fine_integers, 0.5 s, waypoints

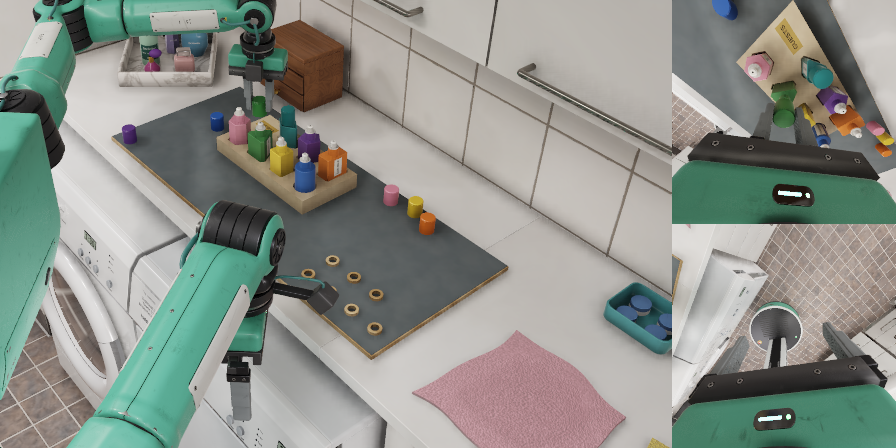R 471 -172 305, 0 0 -100, 0 -100 0, 110. L 399 669 166, 0 1 -100, 99 -12 0, 29. Base. Camera 572 -866 1101, 0 78 -63, 100 3 3
47099,-17230,30532,31408,-13,-36,11000,39944,66938,16604,-23508,-20768,-41,2936,0,0,0

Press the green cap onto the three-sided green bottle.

47069,-17240,30552,31417,-9,-14,11000,40367,66150,15804,-23199,-21100,-29,1928,4,3,-4
